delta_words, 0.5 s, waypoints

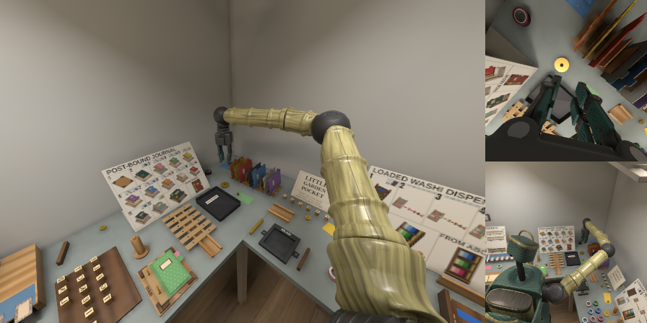R -95 431 787, 2 100 -7, 98 -3 -21, 29. Base. Head -29 30. Camera 634, 0 50 87, 100 0 0

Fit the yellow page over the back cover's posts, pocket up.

R right 70 down 17 away 115 cw 21 tipright 9
